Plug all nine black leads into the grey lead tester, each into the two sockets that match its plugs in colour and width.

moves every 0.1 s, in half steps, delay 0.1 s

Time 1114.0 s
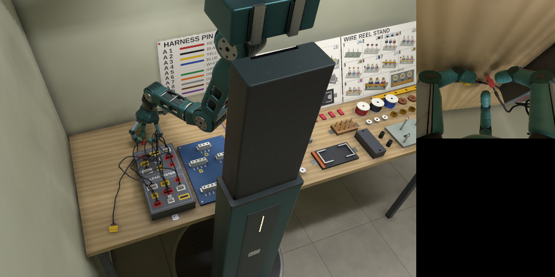C548 R434784498480588457525463411035t500474637i522513636m478513637e499716465

R499466496520498491500
R491464482538498483500
R488474479544496482500
R488484486542496483500
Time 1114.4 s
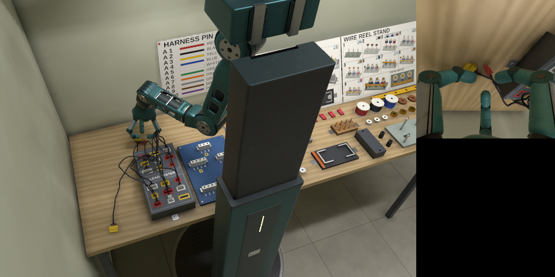C548 R433777497488596475524478405035t500474637i522513636m478513637e500717461

R492492490537498484500
R493494493533498488500
R497498495520498493500
hold
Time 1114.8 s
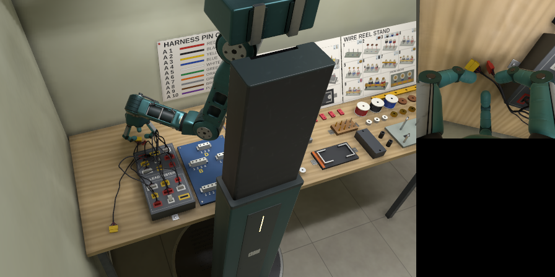C548 R431775496499600501525501403035t500474637i522513636m478513637e499717457

hold
R500500500
hold
hold
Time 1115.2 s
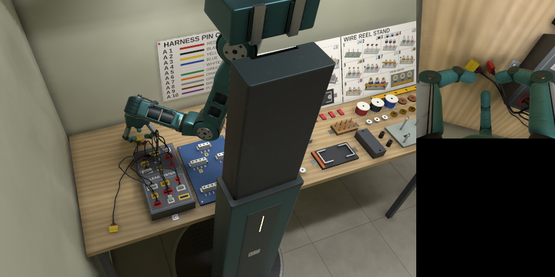C548 R431776496499600502525502403035t500474637i522513636m478513637e499717456

hold
hold
hold
hold
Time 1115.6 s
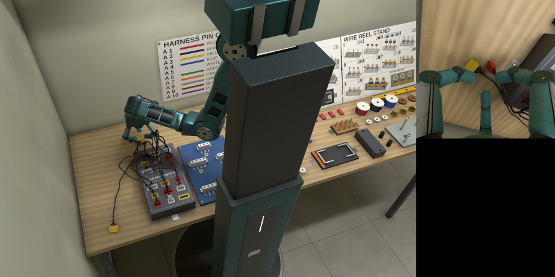C548 R431776496499600502525502403035t500474637i522513636m478513637e499717456

hold
hold
hold
hold
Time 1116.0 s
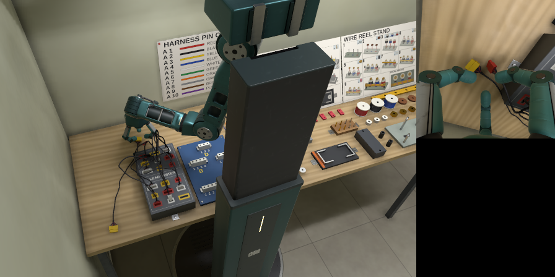C548 R431776496499600502525502403035t500474637i522513636m478513637e499717456

hold
hold
hold
hold
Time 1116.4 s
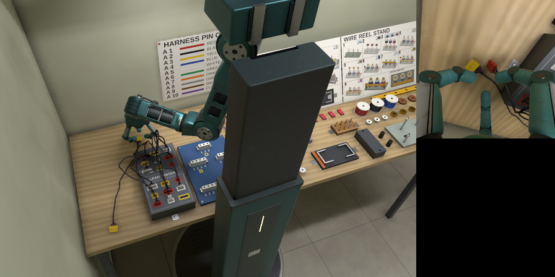C548 R431776496499600502525502403035t500474637i522513636m478513637e499717456

hold
hold
hold
hold
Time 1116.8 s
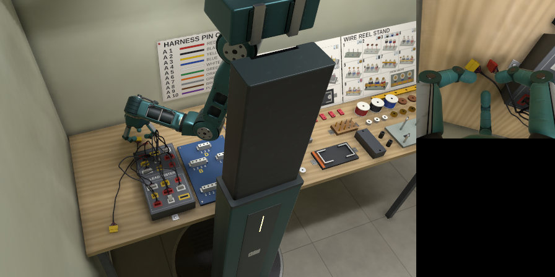C548 R431776496499600502525502403035t500474637i522513636m478513637e499717456

hold
hold
hold
hold
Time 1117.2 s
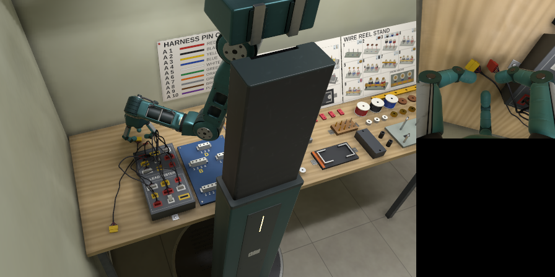C548 R431776496499600502525502403035t500474637i522513636m478513637e499717456

hold
hold
hold
hold
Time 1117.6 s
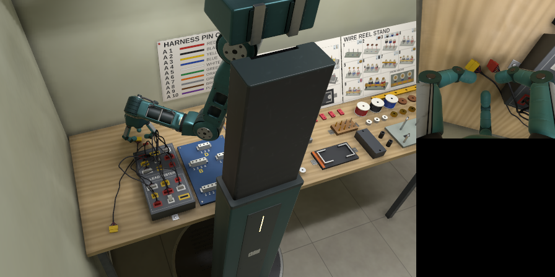C548 R431776496499600502525502403035t500474637i522513636m478513637e499717456

hold
R512518502504494501500
R522536502508490501500
R520542504508492501500
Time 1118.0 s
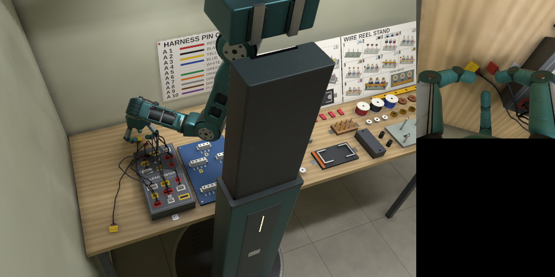C548 R433778496499600503528504404035t500474637i522513636m478513637e500717456

R511538504504494503500
R506526503502496500500
R500516502
R498508502
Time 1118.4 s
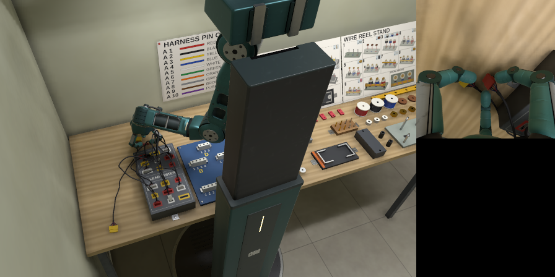C548 R435785497498600506532507405035t500474637i522513636m478513637e503718455

R500504500
hold
hold
R500500500
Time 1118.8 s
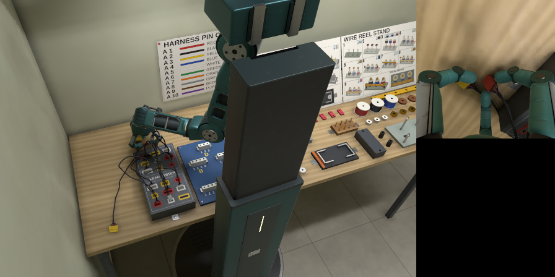C548 R435786497498600506532507405035t500474637i522513636m478513637e503718455

Rt500503500i498499500m502499500
Rt500508500i493496500m507496500
Rt500512500i490494500m511494500
Rt500503499i497498499m503498499
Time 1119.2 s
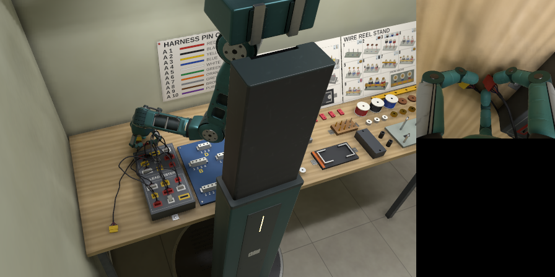C548 R435786497498600506532507405025t500480637i518511637m482511637e503718455

Rt500501497i494497495m506497495
Rt500504494i487493489m513493489
Rt500510492i482490485m518489484
hold
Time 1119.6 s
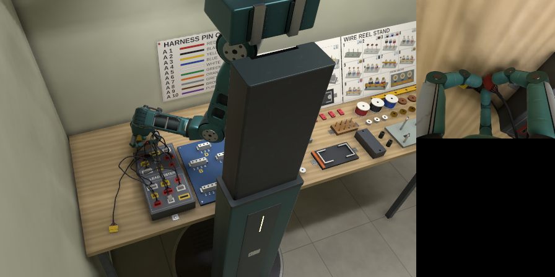C548 R435786497498600506532507405020t500486632i518510636m482510637e503718455

Rt500503498
Rt500500501
Rt500499502
Rt500499501
hold
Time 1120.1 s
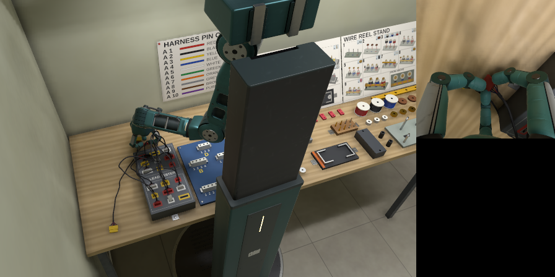C548 R435786497498600506532507405017t500491630i518510636m482510637e503718455

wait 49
R500494500
R500486500
R500476500
R500472500
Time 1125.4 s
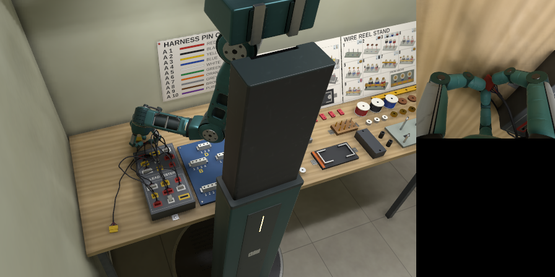C548 R435785497498600507532507405017t500491630i518510636m482510637e503718455

R500480500
hold
hold
hold
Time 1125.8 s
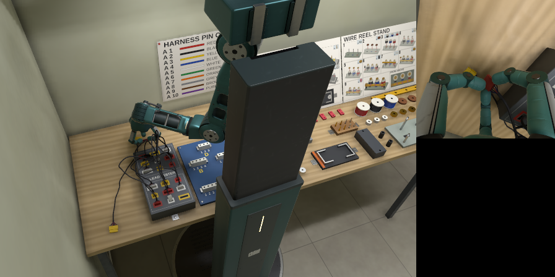C548 R435781497498600506532507405017t500491630i518510636m482510637e504718455

R495490493493496495500
R490480486484494489500
R482470474474494487500
R480468464470494486500
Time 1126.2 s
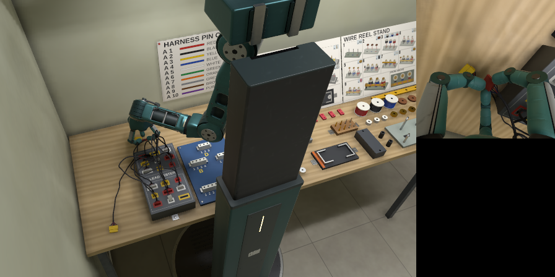C548 R434779495502600501534500406017t500491630i518510636m482510637e501717456

R480470456468494486500
R485476450466496488500
R492486446466498488500
R502498445468498488500
